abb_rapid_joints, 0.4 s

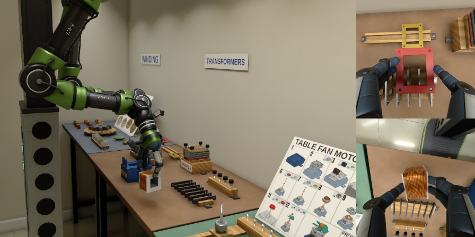R joints -1 -40 120 -41 -74 -93, 213 -287 942, 0 0 -100, -24 97 0, 41, tips 0 -29 145, 12 30 147, -12 30 147. L joints 9 -14 100 43 -76 56, 455 198 933, 47 2 -88, -11 -99 -8, 73, tips 0 46 145, 12 -41 146, -12 -47 147. Torso joints 833. Base. Camera -216 -1375 1340, 43 88 -17, 90 -44 2
T_ROB_R: MoveAbsJ [-1.3,-40.3,119.9,-40.6,-73.9,-93.2], vmax, fine, tool0;
T_ROB_R: g_MoveTo 41.2;
T_ROB_R: Set_thumb [0.0,-28.6,144.7];
T_ROB_R: Set_index [11.5,29.7,146.6];
T_ROB_R: Set_middle [-11.5,29.7,146.6];
T_ROB_L: MoveAbsJ [8.9,-14.5,99.8,42.9,-75.6,56.4], vmax, fine, tool0;
T_ROB_L: g_MoveTo 72.7;
T_ROB_L: Set_thumb [0.0,45.8,145.4];
T_ROB_L: Set_index [11.5,-40.8,146.3];
T_ROB_L: Set_middle [-11.5,-47.1,146.9];
Set_torso [832.6];
Set_base [0.0,0.0,0.0];

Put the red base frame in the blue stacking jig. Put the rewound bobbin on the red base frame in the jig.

T_ROB_R: MoveAbsJ [-1.4,-40.4,120.2,-40.6,-74.1,-93.2], vmax, fine, tool0;
T_ROB_R: g_MoveTo 26.5;
T_ROB_R: Set_thumb [0.0,-8.5,138.7];
T_ROB_R: Set_index [11.5,12.3,142.3];
T_ROB_R: Set_middle [-11.5,12.3,142.3];
T_ROB_L: MoveAbsJ [-15.7,-28.0,111.9,38.1,-58.5,75.3], vmax, fine, tool0;
T_ROB_L: g_MoveTo 56.5;
T_ROB_L: Set_thumb [0.0,37.8,145.4];
T_ROB_L: Set_index [11.5,-38.8,146.3];
T_ROB_L: Set_middle [-11.5,-38.4,146.5];
Set_base [0.0,0.1,0.0];
